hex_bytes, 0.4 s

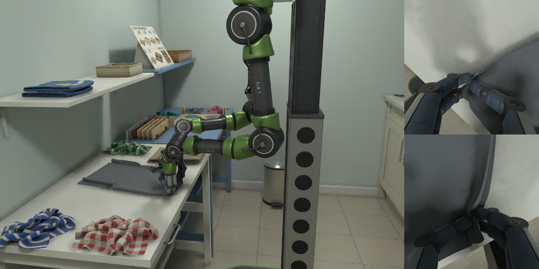R -134 634 1484, 3 100 5, 62 -6 78, 2, tips 0 -7 140, 12 11 144, -12 12 144. L -164 622 1336, -9 100 2, -60 -7 80, 0, tips 0 5 141, 12 -9 145, -12 -6 144. Base. Camera 1451, -1 28 96, 100 3 0

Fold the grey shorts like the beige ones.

7F57C580C800800800D2B80078983280083B81A80084181C800800800800800800FFF800800800800800800800800800800800800
